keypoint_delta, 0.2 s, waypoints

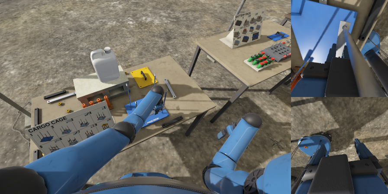R 496 787 267, 0 100 0, 100 0 0, 94. L 67 812 460, 0 100 0, 43 0 -90, 23. Base. Head 0 54. Camera 901, 0 81 58, 100 0 0

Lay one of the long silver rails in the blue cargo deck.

R500520500 L500519500490501521510501480 B500500500
